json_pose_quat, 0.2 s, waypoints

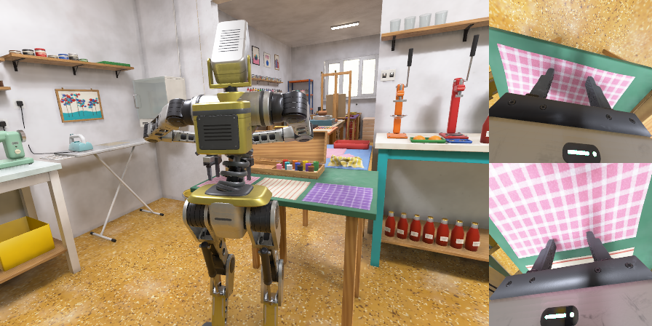R 319 40 20, 0 0 -100, 97 -23 0, 59. L 365 232 20, 0 0 -100, 97 -23 0, 61. Base. Camera -854 -284 399, 94 26 -23, 26 -97 -5
{"right": {"position": [0.319, 0.040, 0.020], "rotation": [0.002, 0.785, 0.619, 0.000], "gripper": 0.059}, "left": {"position": [0.365, 0.232, 0.020], "rotation": [0.002, -0.784, -0.621, 0.000], "gripper": 0.061}, "base": [0.000, 0.000, 0.000]}

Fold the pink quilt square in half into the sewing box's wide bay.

{"right": {"position": [0.319, 0.040, 0.016], "rotation": [0.001, 0.789, 0.614, 0.003]}, "left": {"position": [0.366, 0.232, 0.014], "rotation": [0.000, -0.782, -0.623, 0.000]}}
